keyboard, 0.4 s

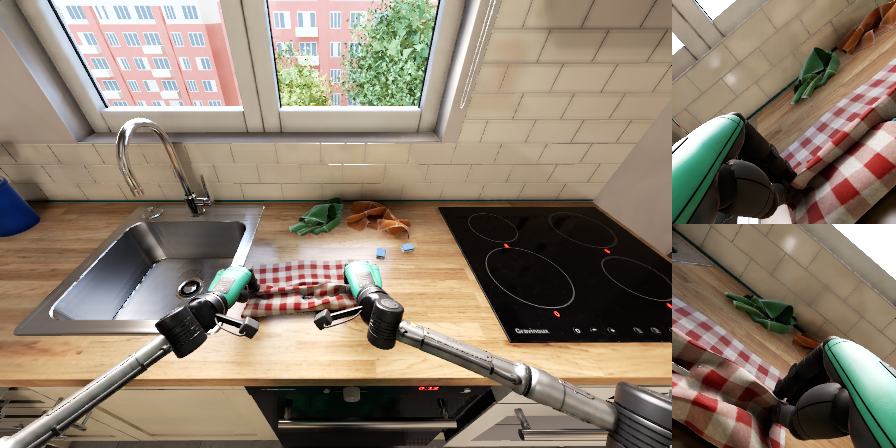R 35 525 396, -10 90 43, -13 -44 89, 0, tips 15 40 125, 21 52 126, 3 48 126, -13 47 122, -28 49 109. L -203 527 381, 10 90 42, -13 43 -89, 0, tips 9 -40 124, 18 -50 125, 2 -51 128, -12 -47 122, -28 -49 109. Base. Head 0 39. Camera 713, 0 64 77, 100 0 0

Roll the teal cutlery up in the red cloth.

R> f4 s2 L> f4 s2
